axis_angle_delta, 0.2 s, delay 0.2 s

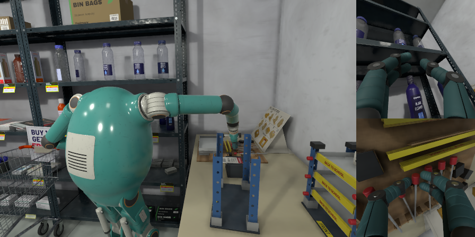R 616 -454 42, 45 2 -89, 87 22 44, 14, tips 0 -16 145, 12 17 147, -12 14 146. L 287 250 321, 50 -26 83, -5 -96 -27, 15, tips 0 17 145, 12 -15 146, -12 -15 146. Base. Camera -691 -736 539, 86 47 -21, 47 -88 -3

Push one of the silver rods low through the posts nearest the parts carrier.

right position: -1.3 -0.1 2.5; rotation: 0.00 0.00 1.00 0.5; gripper: 1.6; thumb: 0.0 -0.2 0.1; index: 0.0 0.1 0.0; middle: 0.0 0.2 0.1
left position: 0.0 0.0 0.0; gripper: 1.5; thumb: 0.0 0.0 0.0; index: 0.0 0.0 0.0; middle: 0.0 0.0 0.0
base: 0.0 0.0 0.0
